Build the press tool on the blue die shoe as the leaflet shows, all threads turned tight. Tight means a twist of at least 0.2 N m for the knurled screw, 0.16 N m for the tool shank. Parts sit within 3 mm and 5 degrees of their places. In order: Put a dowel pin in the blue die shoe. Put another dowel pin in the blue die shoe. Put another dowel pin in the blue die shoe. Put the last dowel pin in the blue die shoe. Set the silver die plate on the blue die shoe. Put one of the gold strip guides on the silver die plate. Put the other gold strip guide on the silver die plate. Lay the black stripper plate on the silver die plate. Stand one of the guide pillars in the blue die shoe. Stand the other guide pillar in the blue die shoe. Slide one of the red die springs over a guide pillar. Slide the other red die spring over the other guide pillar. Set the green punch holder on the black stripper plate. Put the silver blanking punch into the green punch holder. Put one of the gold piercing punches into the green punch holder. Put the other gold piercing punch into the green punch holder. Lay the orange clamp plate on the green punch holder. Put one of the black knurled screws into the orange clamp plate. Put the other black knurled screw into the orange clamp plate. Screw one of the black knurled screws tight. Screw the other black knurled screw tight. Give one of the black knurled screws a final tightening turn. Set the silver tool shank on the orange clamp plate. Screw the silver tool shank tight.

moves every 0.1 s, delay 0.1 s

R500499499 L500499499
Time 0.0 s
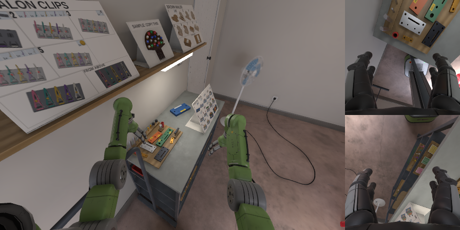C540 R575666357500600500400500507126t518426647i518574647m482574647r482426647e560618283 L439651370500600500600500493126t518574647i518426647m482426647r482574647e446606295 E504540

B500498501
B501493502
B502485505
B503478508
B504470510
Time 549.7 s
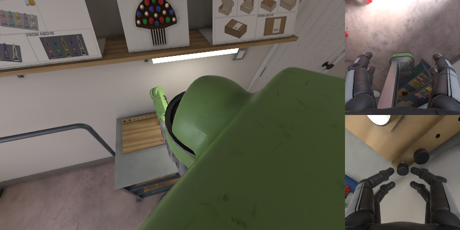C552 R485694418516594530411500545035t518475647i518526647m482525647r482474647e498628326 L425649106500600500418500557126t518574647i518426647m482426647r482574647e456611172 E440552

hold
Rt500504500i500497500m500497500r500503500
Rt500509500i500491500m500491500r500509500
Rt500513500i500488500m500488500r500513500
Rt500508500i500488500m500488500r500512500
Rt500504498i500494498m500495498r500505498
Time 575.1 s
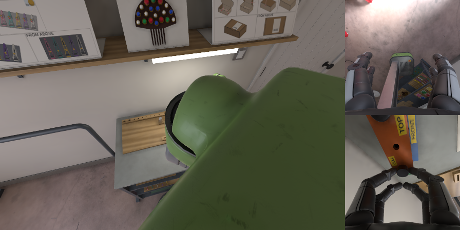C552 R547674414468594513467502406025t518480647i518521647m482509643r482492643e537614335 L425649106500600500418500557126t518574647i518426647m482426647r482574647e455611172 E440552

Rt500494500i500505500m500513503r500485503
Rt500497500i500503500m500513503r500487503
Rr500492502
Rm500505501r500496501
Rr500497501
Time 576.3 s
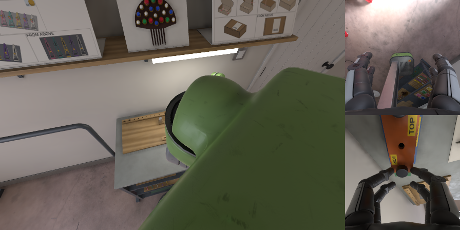C551 R547675413468595505488502401034t518475647i518525647m482525647r482475647e538610338 L425649106500600500418500557126t518574647i518426647m482426647r482574647e455611172 E440552

R498501493504448484500
R499501492507448485500
R501500491508448488500
R504501492508448492500
R507501494506448496500
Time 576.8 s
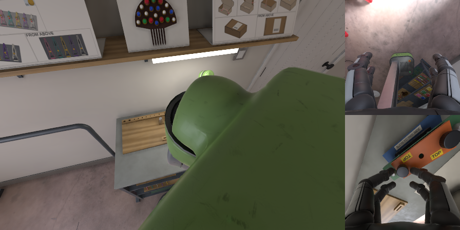C552 R548676409497600497581500441033t518475647i518524647m482524646r482476647e530610337 L425649106500600500418500557126t518574647i518426647m482426647r482574647e456611172 E440552

R508500496502449499500
R508500499500449500500
R508500501500448500500
R506499501500460500500t500507500i500493500m500495501r500506500
R503499499500480500500t500512500i500488500m500489501r500512500
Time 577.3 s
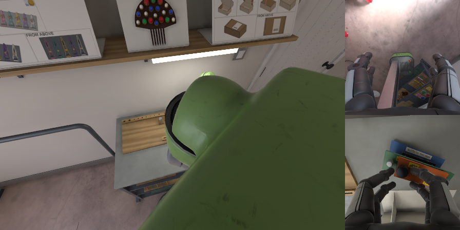C552 R551676408500600500595500531033t518475647i518524647m482524646r482476647e530610334 L425649106500600500418500557126t518574647i518426647m482426647r482574647e455611172 E440552

Rm500488500
R500499499t500504498i500494498m500495498r500505498
Rt500507496i500487494m500493496r500508496
Rt500511494i500481491m500489494r500512494
R498499498500514500500r500511495
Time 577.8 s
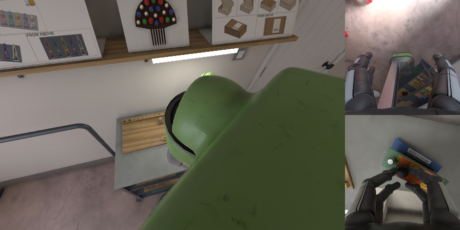C552 R552676408500600500592500540021t518482647i518519647m482512645r482489644e530609335 L425649106500600500418500557126t518574647i518426647m482426647r482574647e455611172 E440552

R494498498500537500500t500514495i500480492m500490496r500509496
R491498498500554500500m500494498
R491498500501559500500
R491498502501560500500
R492498504500560500500
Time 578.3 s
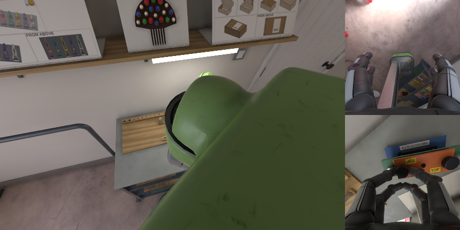C552 R549676408500600500593500462020t518482647i518518647m482507643r482494642e529612334 L425649106500600500418500557126t518574647i518426647m482426647r482574647e455611172 E440552

R493498506500561500500
R495498506500560500500
R497498507500560500500
R499498508500560500500
R501498508500561499500
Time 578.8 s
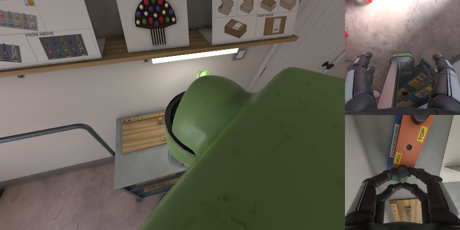C552 R546676412499600499507500400020t518482647i518518647m482507643r482494642e528613337 L425649106500600500418500557126t518574647i518426647m482426647r482574647e455611172 E440552

R503498507500561499500
R505498506501560500500
R506498505501560500500
R508498504500560500500
R509498502500560500500
